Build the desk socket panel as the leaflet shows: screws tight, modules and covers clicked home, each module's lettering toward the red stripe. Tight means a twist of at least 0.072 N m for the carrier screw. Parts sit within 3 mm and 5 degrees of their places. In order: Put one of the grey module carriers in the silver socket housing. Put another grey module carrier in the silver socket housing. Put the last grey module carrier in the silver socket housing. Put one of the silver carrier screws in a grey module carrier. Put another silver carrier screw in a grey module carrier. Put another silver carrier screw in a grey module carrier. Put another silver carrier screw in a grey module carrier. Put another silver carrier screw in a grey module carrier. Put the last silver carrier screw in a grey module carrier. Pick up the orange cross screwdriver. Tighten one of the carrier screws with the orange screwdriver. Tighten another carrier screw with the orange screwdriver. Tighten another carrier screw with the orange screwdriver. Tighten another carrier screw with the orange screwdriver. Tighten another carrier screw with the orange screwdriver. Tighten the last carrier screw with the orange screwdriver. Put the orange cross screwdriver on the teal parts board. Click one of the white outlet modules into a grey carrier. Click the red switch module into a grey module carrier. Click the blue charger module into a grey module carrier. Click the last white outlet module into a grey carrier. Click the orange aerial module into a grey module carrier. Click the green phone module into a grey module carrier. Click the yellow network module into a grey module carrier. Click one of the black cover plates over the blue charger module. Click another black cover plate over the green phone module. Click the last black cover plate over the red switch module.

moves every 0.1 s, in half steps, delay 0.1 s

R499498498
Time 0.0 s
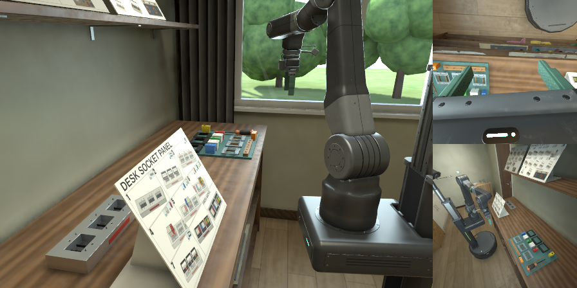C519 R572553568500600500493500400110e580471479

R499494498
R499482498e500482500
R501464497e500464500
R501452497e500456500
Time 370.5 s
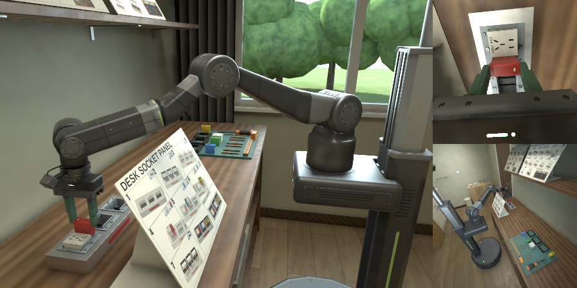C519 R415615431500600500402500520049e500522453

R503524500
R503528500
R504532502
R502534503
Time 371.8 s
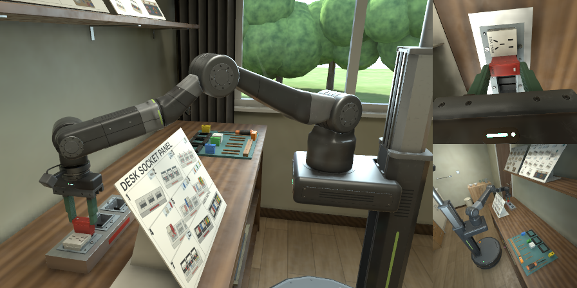C519 R415612431500600500402500520049e500521453

hold
hold
hold
R504510502
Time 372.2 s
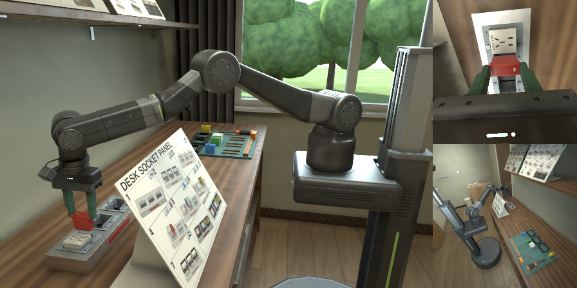C519 R415610431500600500402500520049e500520453

R502524503
R503530500
R500528497
R500524497
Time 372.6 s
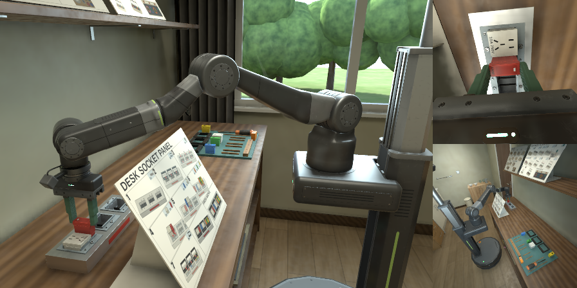C519 R415615431500600500402500520049e500522453

R502526499
R503528500
R504532502
R502534503
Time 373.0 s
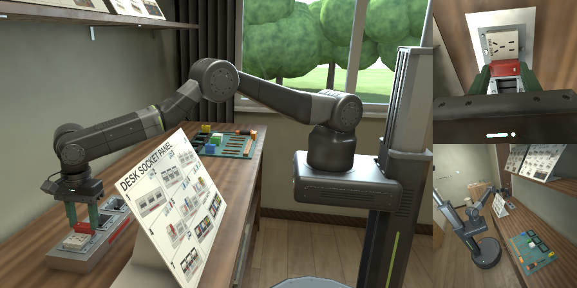C519 R415618431500600501402500520049e499526452

hold
hold
R504518502
R502502503
R502486503
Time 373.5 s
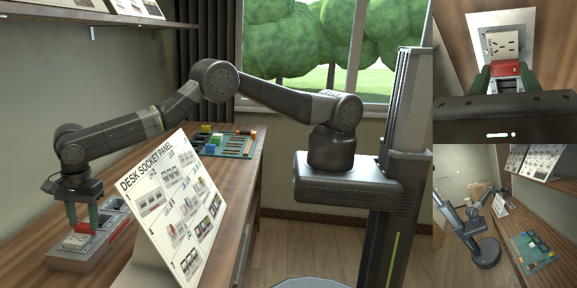C519 R415618431500600500402500520049e499526452

R502468503
R504454502
R504458502
R503476500
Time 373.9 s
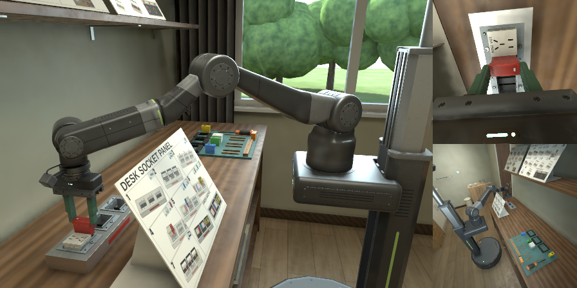C519 R415612431500600500402500520049e500521453

hold
hold
hold
R504512502
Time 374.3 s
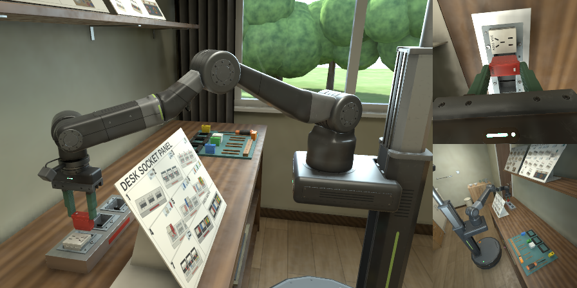C519 R415610431500600500402500520049e500520453

R502524503
R502530499
R502526496
R503524498
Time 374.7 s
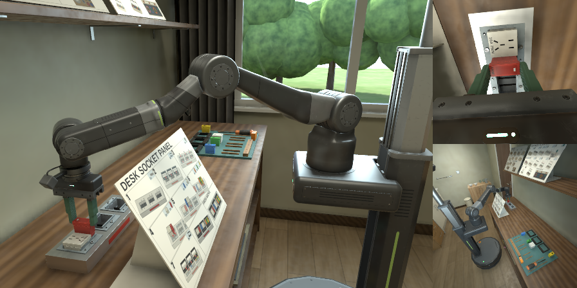C519 R415615431500600500402500520049e500523453

R502524499
R503528500
R502532503
R502534503
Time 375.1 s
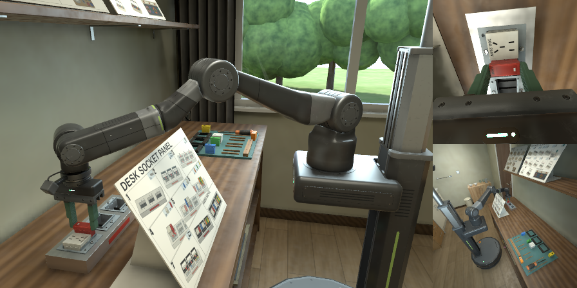C519 R415618431500600500402500520049e499525452

hold
hold
R504518502
R502502503
R502486503
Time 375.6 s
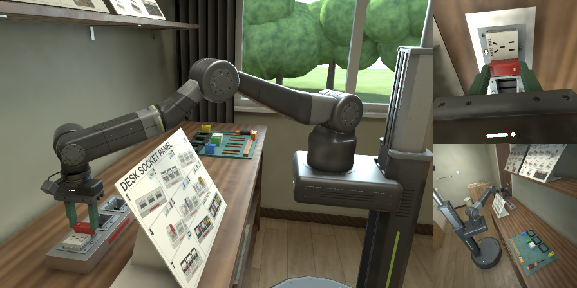C519 R415618431500600500402500520049e499526452

R502468503
R504454502
R504458502
R503476500
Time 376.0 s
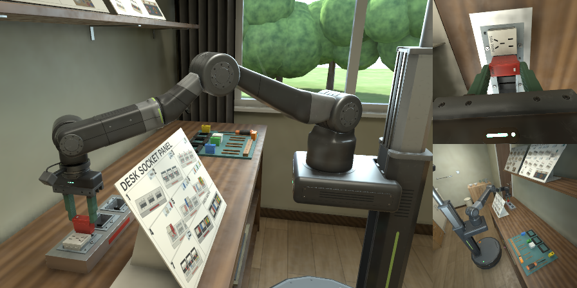C519 R415611431500600500402500520049e500522453

R503492500
hold
hold
R502510503498502501500
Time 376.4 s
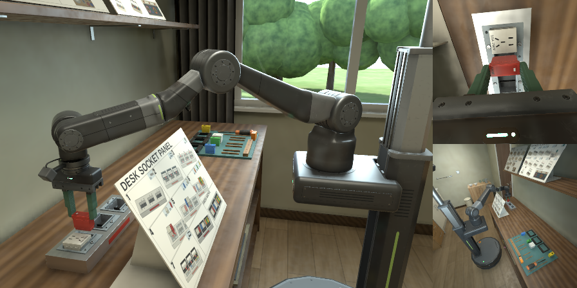C519 R415610431500600500402500520049e500520453

R501524502
R502530499
R501526494
R500524497
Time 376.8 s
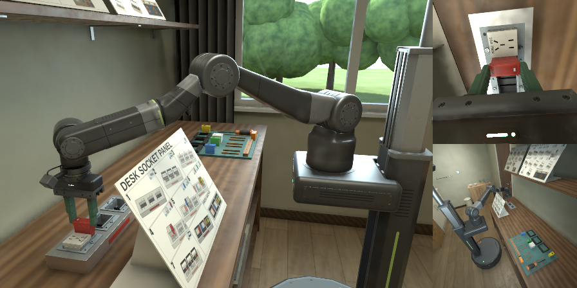C519 R415615431500600500402500521049e500522453

R500526497
R503528500
R502528503
R502522503
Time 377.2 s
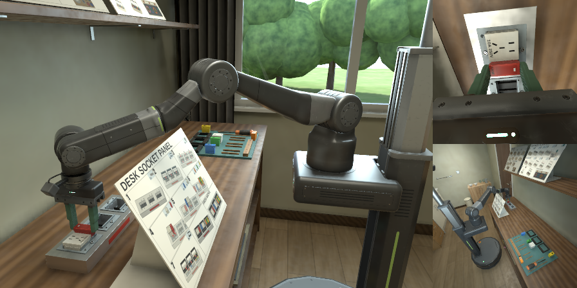C519 R415620431499600500402500521049e499526452

hold
hold
R503522500
R503534500
R503532500
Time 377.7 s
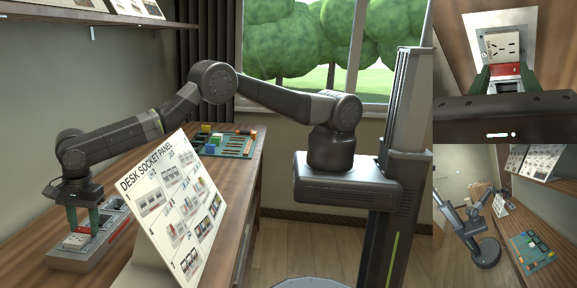C519 R415621431499600499402500521049e498527452

hold
R502514503
R502504503
R504496502
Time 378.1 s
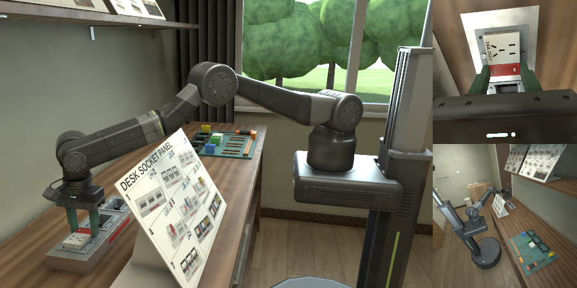C519 R415622431499600499402499521049e498528452

R503490500
hold
hold
R502490503500500500510
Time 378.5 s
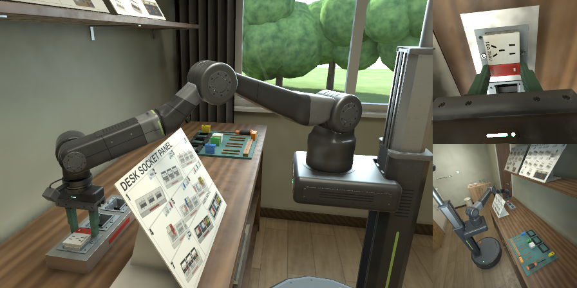C519 R415622431499600500402500521049e499526452

hold
hold
hold
hold
hold
